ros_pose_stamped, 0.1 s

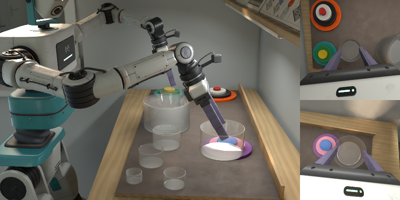R 689 -252 151, 48 0 -87, 0 -100 0, 101. L 510 332 133, 29 4 -96, 14 -99 0, 73. Base. Camera 597 -1339 603, -11 94 -32, 99 11 -2
right_pose: {position: {x: 0.6889, y: -0.2519, z: 0.1507}, orientation: {x: 0.968, y: 0.003, z: 0.250, w: 0.001}}
right_gripper: {position: 0.1013}
left_pose: {position: {x: 0.5098, y: 0.3322, z: 0.1327}, orientation: {x: -0.987, y: -0.067, z: -0.147, w: 0.009}}
left_gripper: {position: 0.0733}
base: {forward: 0.0000, left: 0.0000, turn_left: 0.000}

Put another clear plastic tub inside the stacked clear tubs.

right_pose: {position: {x: 0.6672, y: -0.2126, z: 0.1737}, orientation: {x: 0.968, y: 0.028, z: 0.250, w: -0.006}}
right_gripper: {position: 0.1040}
left_pose: {position: {x: 0.5098, y: 0.3320, z: 0.1329}, orientation: {x: -0.987, y: -0.067, z: -0.147, w: 0.009}}
